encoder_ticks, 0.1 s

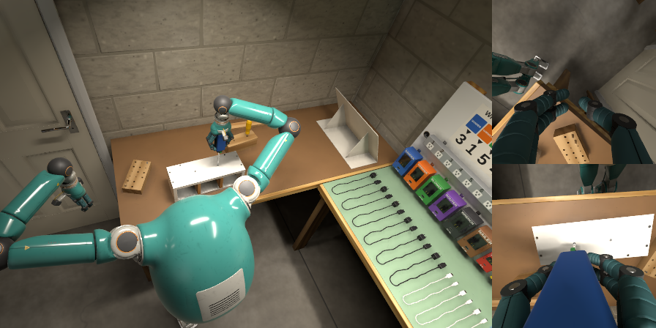R joints 128 93 -72 123 125 -103 -18, 345 -262 272, 0 0 -100, 17 99 0, 35, tips 0 -26 145, 12 25 146, -12 27 146. L joints 140 106 -106 127 -69 90 79, 358 338 177, 1 0 -100, 84 54 1, 14, tips 0 16 146, 12 -15 147, -12 -15 147. Torso joints 432. Base. Camera -427 189 1234, 50 -40 -77, -50 -86 12
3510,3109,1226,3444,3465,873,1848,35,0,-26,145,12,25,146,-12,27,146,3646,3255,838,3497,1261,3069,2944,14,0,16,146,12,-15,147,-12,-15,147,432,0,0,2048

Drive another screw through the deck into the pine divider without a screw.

3503,3111,1224,3451,3461,879,1847,21,0,9,128,12,-3,135,-12,-3,134,3647,3253,838,3496,1262,3070,2944,14,0,16,146,12,-15,147,-12,-15,146,431,0,0,2048
